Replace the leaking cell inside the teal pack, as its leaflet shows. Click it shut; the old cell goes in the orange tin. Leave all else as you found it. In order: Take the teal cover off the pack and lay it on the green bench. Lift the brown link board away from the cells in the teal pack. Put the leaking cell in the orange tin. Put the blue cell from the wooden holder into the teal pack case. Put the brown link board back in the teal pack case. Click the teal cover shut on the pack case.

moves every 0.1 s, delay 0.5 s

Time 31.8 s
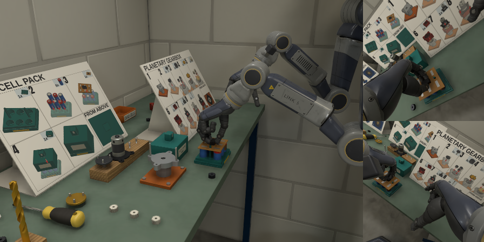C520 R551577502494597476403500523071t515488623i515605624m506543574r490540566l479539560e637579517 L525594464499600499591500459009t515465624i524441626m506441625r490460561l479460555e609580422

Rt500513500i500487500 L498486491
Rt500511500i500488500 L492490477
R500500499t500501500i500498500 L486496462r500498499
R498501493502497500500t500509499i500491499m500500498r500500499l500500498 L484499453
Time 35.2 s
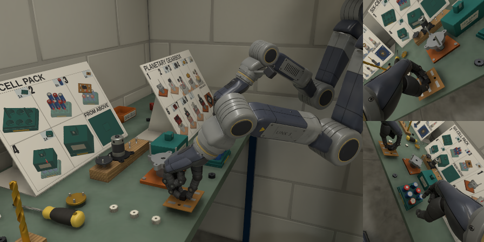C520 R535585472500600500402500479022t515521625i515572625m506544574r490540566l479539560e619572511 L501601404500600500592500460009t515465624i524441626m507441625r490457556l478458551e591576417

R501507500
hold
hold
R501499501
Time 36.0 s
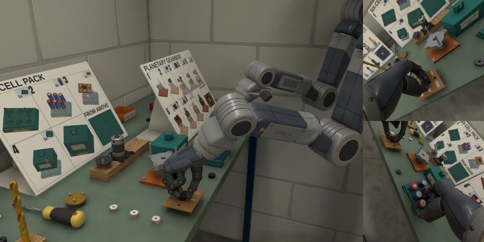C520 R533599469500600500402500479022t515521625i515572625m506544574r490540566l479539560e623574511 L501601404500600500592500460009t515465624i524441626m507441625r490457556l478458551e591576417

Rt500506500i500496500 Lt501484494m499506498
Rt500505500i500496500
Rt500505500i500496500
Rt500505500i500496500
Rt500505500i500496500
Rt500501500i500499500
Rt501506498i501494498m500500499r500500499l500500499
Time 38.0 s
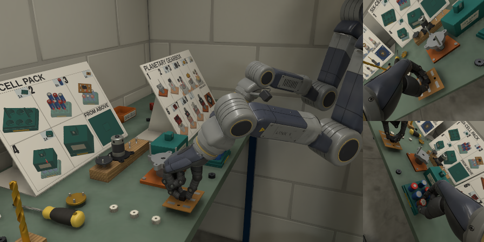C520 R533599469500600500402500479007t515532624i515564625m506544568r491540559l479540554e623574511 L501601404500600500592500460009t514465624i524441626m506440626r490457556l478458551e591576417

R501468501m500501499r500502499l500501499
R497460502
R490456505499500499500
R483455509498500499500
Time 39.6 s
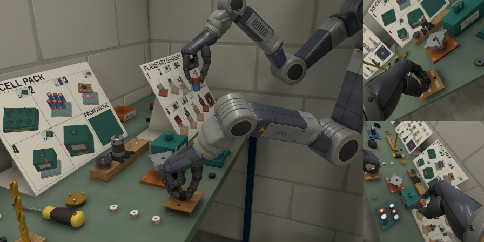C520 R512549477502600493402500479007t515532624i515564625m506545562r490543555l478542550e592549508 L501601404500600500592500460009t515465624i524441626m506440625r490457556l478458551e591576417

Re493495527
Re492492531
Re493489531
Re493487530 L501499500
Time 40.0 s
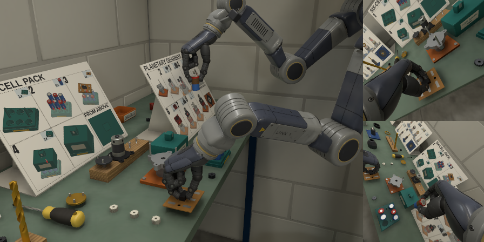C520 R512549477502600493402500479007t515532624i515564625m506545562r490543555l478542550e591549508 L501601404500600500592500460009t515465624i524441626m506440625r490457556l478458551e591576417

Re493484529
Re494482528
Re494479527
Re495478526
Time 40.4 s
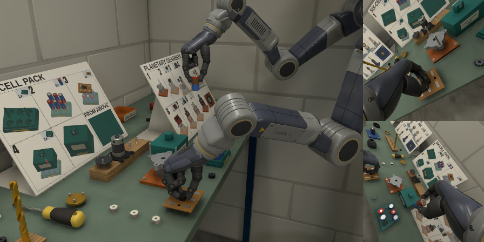C520 R512549477501600494402500479007t515532624i515564625m506545562r490543555l478542550e589546518 L501601404500600500592500460009t515465624i524441626m506440625r490457556l478458551e591576417

Re495474525
R502499500e496472523
Re497470521
Re497467518
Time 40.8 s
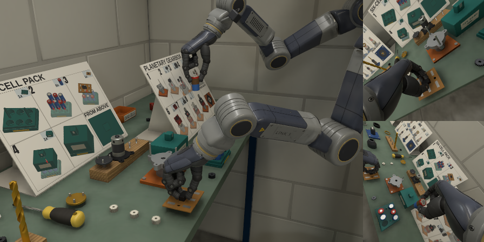C520 R512549477501600494402500479007t515532624i515564625m506545562r490543555l478542550e586537534 L501601404500600500592500460009t515465624i524441626m506440625r490457556l478458551e591576417

Re498466515
Re499465512
Re500461510
Re501461507 Le498500500
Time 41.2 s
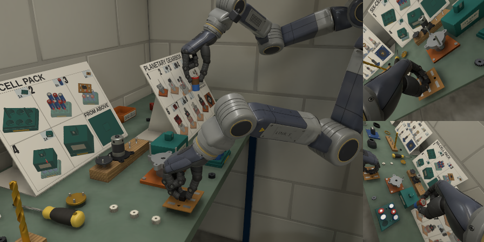C520 R512549477501600494402500479007t515532624i515564625m506545562r490543555l478542550e584529542 L501601404500600500592500460009t515465624i524441626m506440625r490457556l478458551e591576417

Re502462503
Re503463500
Re503462495
Re504463492
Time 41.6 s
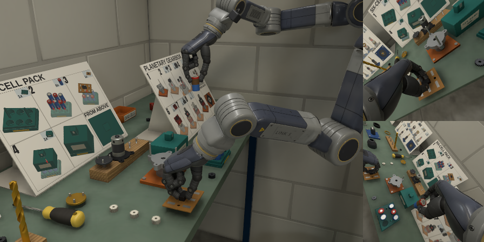C520 R512549477501600494402500479007t515532624i515564625m506545562r490543555l478542550e583513549 L501601404500600500592500460009t515465624i524441626m506440625r490457556l478458551e591576417

Re505466490
R502499501e505469488
Re504478490
R501499501
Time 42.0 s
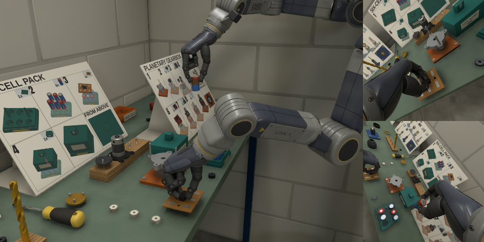C520 R512549477501600493402500479007t515532624i515564625m506545562r490543555l478542550e584496551 L501601404500600500592500460009t515465624i524441626m506440625r490457556l478458551e591576417

hold
hold
hold
hold
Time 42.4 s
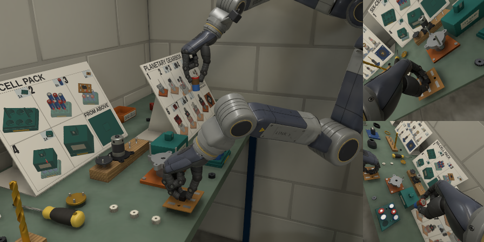C520 R512549477501600493402500479007t515532624i515564625m506545562r490543555l478542550e586480546 L501601404500600500592500460009t515465624i524441626m506440625r490457556l478458551e591576417

L502499500 B501500500
L503499500 B502500501
L503499501 B503499501
L504499501500501500500 B504499502
L505499501 B505499502
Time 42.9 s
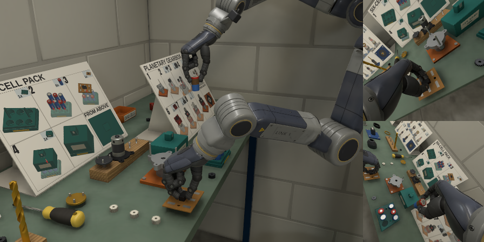C520 R512549477501600493402500479007t515532624i515564625m506545562r490543555l478542550e587478545 L501601404500600500592500460009t515465624i524441626m506440625r490457556l478458551e591576417

L505499499 B505499502
L506499499 B506499502
L507499499 B507499503
L507499500500501500500 B509498504
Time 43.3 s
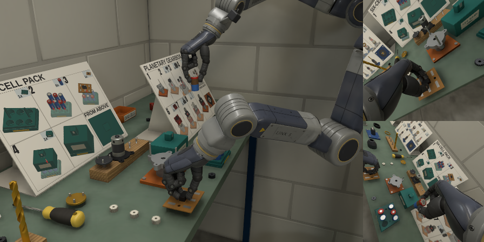C520 R511549477501600493402500479007t515532624i515564625m506545562r490543555l478542550e586478545 L501601404500600500592500460009t515465624i524441626m506440625r490457556l478458551e591576417

L507499500 B509498504
L508499500500501500500 B510498504
L509499499t501486495i499509496 B511498504
L510499499500501500500 B511498504
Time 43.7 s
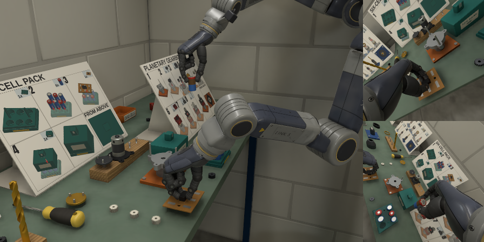C520 R509549478501600493402500478007t515532624i515564625m506545562r490543555l478542550e583478546 L501601404500600500592500460009t515465624i524441626m506440625r490457556l478458551e590576418

L510499499 B512498504
L510499499500501500500 B513498505
L510499499 B513497506
L511499499500501500500 B513497506
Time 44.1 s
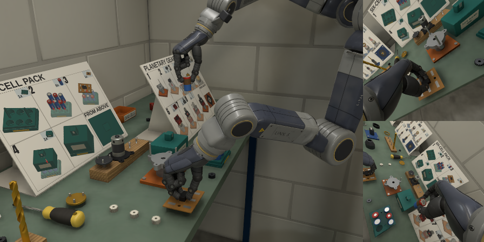C520 R505549478502600493403500477007t515532624i515564625m506545562r490543555l478542550e579478547 L501601404500600500591500460009t515465624i524441626m506440625r490457556l478458551e589577420

L512499499500501500500t503485495m500507497 B514497505
L512499499500501500500 B515497505
L512499499 B515497506
L512499499500502500500 B516498507
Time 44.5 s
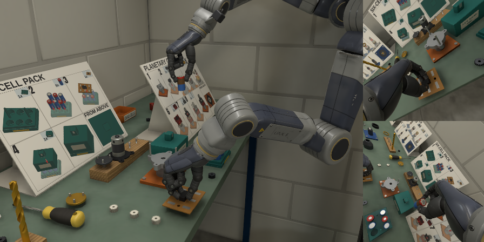C520 R500549479502600493403500475007t515532624i515564625m506545562r490543555l478542550e573478549 L501601404500600500592500460009t514465624i524442625m506440625r490457556l478458551e588578422

L512499499 B516498507
L513499499 B516497506
L513499499500501500500 B516496506
L513499499500502500500 B517497506
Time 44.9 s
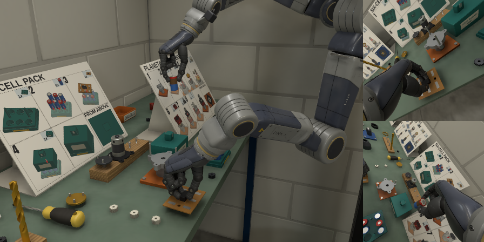C520 R495549480502600493404500474007t515532624i515564625m506545562r490543555l478542550e566478551 L502601404500600500592500460009t514465624i524442625m506441625r490457556l478458551e586578425

L513499499 B517497507
L513500498500501500500 B516497507
L513500498 B516497507
L513499499500501500500 B517497506
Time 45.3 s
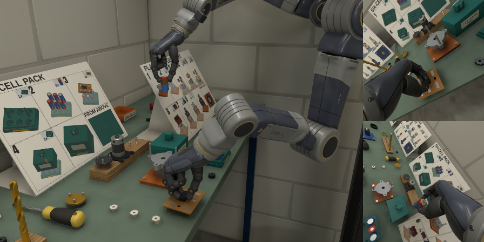C520 R488549480502600494404500472007t515532624i515564625m506545562r490543555l478542550e558478553 L501601403500600500592500460009t514465624i524442625m507441625r490457556l478458551e584579428

L513498499500502500500t504484495i498507498 B517497506
L513499499 B516497506
L513500499500501499500 B516497507
L512499499500501500500 B516497507
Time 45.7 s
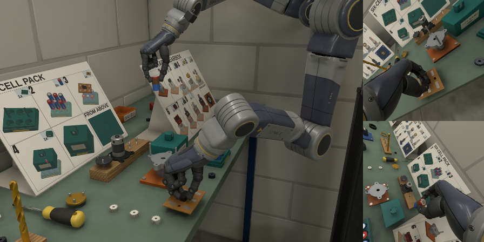C520 R481549480502600493405500470007t515532624i515564625m506545562r490543555l478542550e549478554 L502601403500600500592500460009t514465624i524442625m507441625r490457556l478458551e582579431

L512499499500501500500t502485495i499510496 B515497506
L512499499500502500500 B514497505
L512499499 B514497505
L511499499500501500500i498508497 B514497506
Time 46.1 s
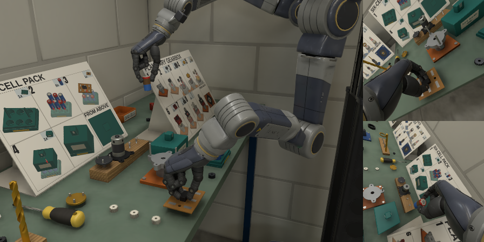C520 R473549481502600494405500468007t515532624i515564625m506545562r490543555l478542550e539478556 L502601403500600500592500460009t515465624i524441625m507441625r490457556l478458551e578580435

L510499499 B514498506
L510499499500501500500 B513498505
L510500499 B512498505
L510499499500501500500 B512498505
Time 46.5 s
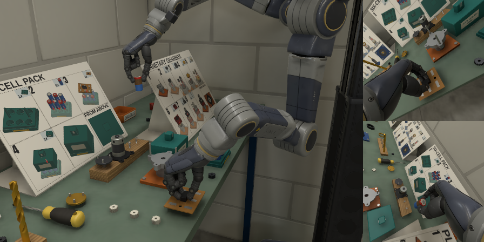C520 R468549481502600494406500466007t515532624i515564625m506545562r490543555l478542550e533478558 L502601403500600500592500460009t515465624i525441625m507441625r490457556l478458551e575580437

L510499499 B511498504
L508499500 B510498504
L507499500500501500500 B509498504
L507499499 B508498503
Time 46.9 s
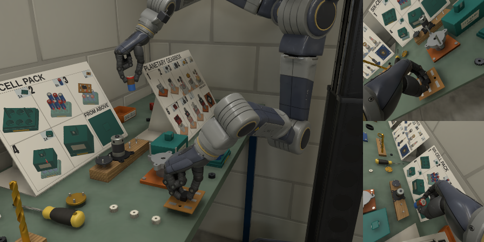C520 R462549481502600494407500465007t515532624i515564625m506545562r490543555l478542550e526478559 L502601403500600500592500460009t515465624i524441625m507441625r490457556l478458551e572580440

L507499500 B508498503
L506499500 B507499503
L505500500500501500500 B506499502
L505500500 B505499501
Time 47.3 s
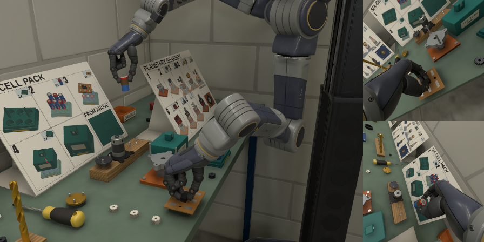C520 R458549480502600494407500463007t515532624i515564625m506545562r490543555l478542550e521478559 L502601403500600500592500461009t515465624i524441625m507441625r490457556l478458551e570580442

L504499500 B504499502
L503499501 B503499502
L503499501
Rt500513496 B501500500
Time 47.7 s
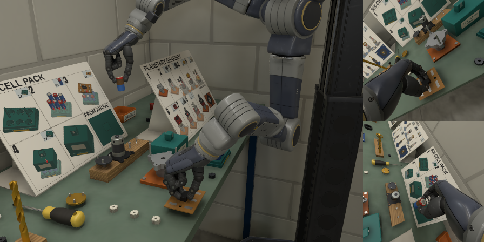C520 R455549480502600494407500462007t515532624i515564625m506545562r490543555l478542550e517478560 L502600403500600500592500461009t515465624i524441625m507441625r490457556l478458551e568580444

hold
L501499500
hold
hold
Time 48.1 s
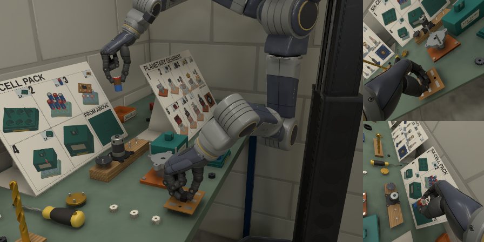C520 R453549480503600494408500462007t515532624i515564625m506545562r490543555l478542550e515478560 L502601403500600500592500460009t515465624i524441625m507441625r490457556l478458551e566580445

hold
R499498512501502499500
R496498523503504499500
R493497534504505498500
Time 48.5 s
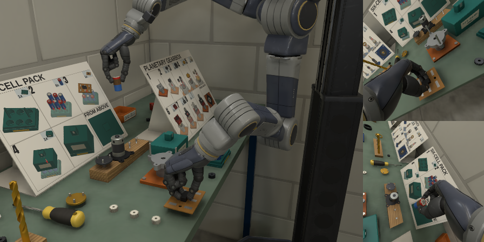C520 R453549480502600494408500462007t514532624i515564625m506545562r490543555l478542550e514478560 L502601403500600500592500460009t515465624i524441625m507441625r490457556l478458551e566580445

R492497542505507497500e506495515
R490496547505508497500e506499518
R490496548506508497500e504506520
R490497549506508496500t502513496e504505517
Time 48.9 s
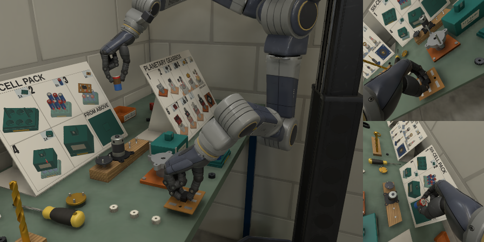C520 R452549484503600495407501464007t514532624i515564625m506545562r490543555l478542550e515478561 L502601403500600500592500460009t515465624i524441625m507441625r490457556l478458551e566580445

R490498549506508496500e505501513
R491503548506508497500e504503512
R491509546505508497500e503505511
R493519543503507498500e502510512
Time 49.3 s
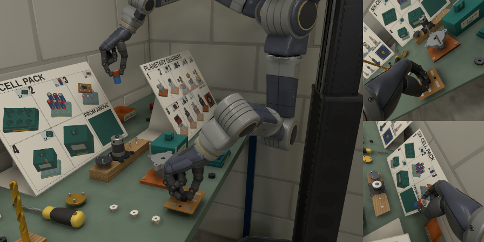C520 R448548503507600502404508474007t514533624i515564625m506545562r490543555l478542550e517476568 L502601403500600500592500460009t515465624i524441625m507441625r490457556l478458551e566580445

R495528540501506498500e502514514
R496532538500505499500e501517514
R496533536500505499500e500519512
R497534535500505499500e500521511
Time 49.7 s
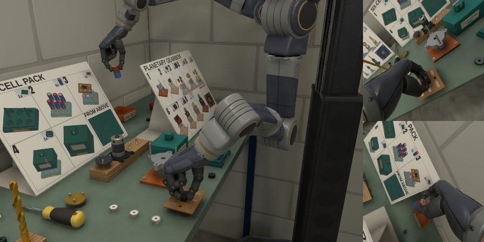C520 R443550527515598509402516489007t515532624i515564625m506545562r490543555l478542550e520478576 L502600403500600500592500460009t515465624i524441625m507441625r490457556l478458551e566580445

R497533535500505499500e500522510
R497533533501505499500e499522507
R497531529501505499500e498522504
R499526518e497519501
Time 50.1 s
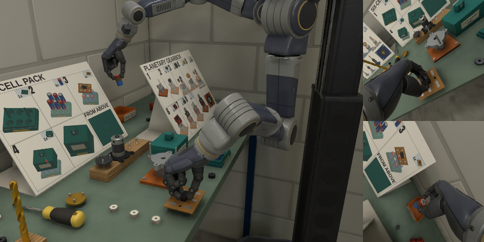C520 R441563544518598509402518498007t515532624i515564625m506545562r490543555l478542550e521485583 L502600403500600500592500460009t515465624i524441625m507441625r490457556l478458551e566580445

R500520507500501500500e497513498
R501511501
hold
hold
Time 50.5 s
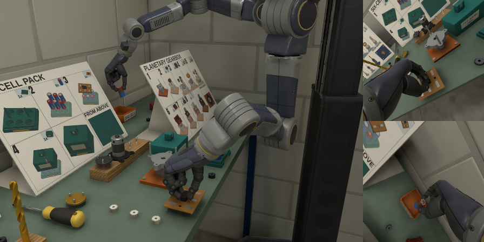C520 R439577557521598508402520504007t515532624i515564625m506545562r490543555l478542550e521492586 L502600403500600500592500460009t515465624i524441625m507441625r490457556l478458551e566580445

hold
hold
hold
hold
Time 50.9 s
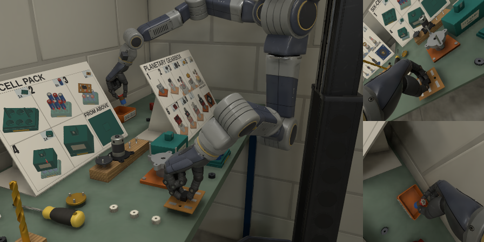C520 R439584560521597507402521506007t515532624i515564625m506545562r490543555l478542550e520498586 L502600403500600500592500460009t515465624i524441625m507441625r490457556l478458551e566580445

R501499499
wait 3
R502510501
R502522501
R501526501
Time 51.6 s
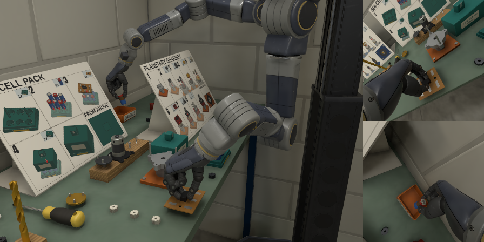C520 R439584560521597508402521506007t515532624i515564625m506545562r490543555l478542550e520498586 L502601403500600500592500460009t515465624i524441625m507441625r490457556l478458551e566580445

R501524501
R502520500
R501514500e498507495
R501506500
